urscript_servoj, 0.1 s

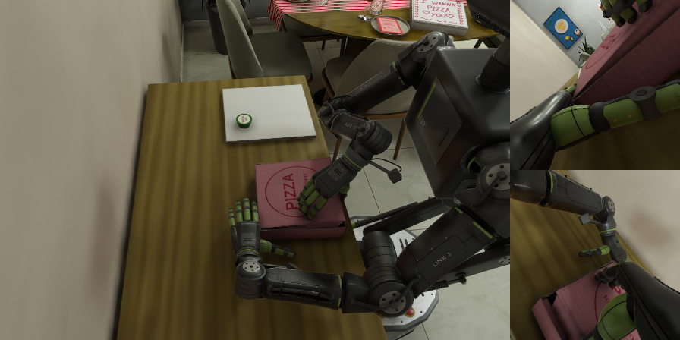R joints 44 4 -68 124 14 -102 51, 345 99 880, 9 5 -100, 86 51 10, 96, tips 15 -14 122, 21 102 125, 4 106 125, -13 106 121, -28 105 102. L joints 44 24 -29 57 96 -81 -87, 546 139 783, 6 -40 -92, 0 92 -40, 96, tips 121 1 36, 26 -143 97, 4 -153 102, -18 -144 99, -39 -121 88. Torso joints 371. Base. Camera 554 612 1683, -2 -62 -78, -100 2 1
servoj([0.7747, 0.0748, -1.1946, 2.1619, 0.2482, -1.7862, 0.8973]) # right
rq_move(0) # right
set_thumb([0.015, -0.014, 0.122]) # right
set_index([0.021, 0.102, 0.125]) # right
set_middle([0.004, 0.106, 0.125]) # right
set_ring([-0.013, 0.106, 0.121]) # right
set_little([-0.028, 0.105, 0.102]) # right
servoj([0.7639, 0.4268, -0.5036, 0.9967, 1.6806, -1.4097, -1.5109]) # left
rq_move(0) # left
set_thumb([0.121, 0.001, 0.036]) # left
set_index([0.026, -0.143, 0.097]) # left
set_middle([0.004, -0.153, 0.102]) # left
set_ring([-0.018, -0.144, 0.099]) # left
set_little([-0.039, -0.121, 0.088]) # left
set_torso([0.371])
set_base([0.000, 0.000, 0.0000])

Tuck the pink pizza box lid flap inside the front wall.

servoj([0.7771, 0.0703, -1.1850, 2.1478, 0.2768, -1.7947, 0.8871]) # right
set_thumb([0.013, -0.019, 0.121]) # right
set_index([0.021, 0.103, 0.125]) # right
set_middle([0.004, 0.106, 0.126]) # right
servoj([0.7622, 0.4279, -0.5038, 1.0011, 1.6794, -1.4081, -1.5119]) # left
set_thumb([0.121, 0.001, 0.035]) # left
set_index([0.027, -0.143, 0.097]) # left
set_middle([0.004, -0.154, 0.102]) # left
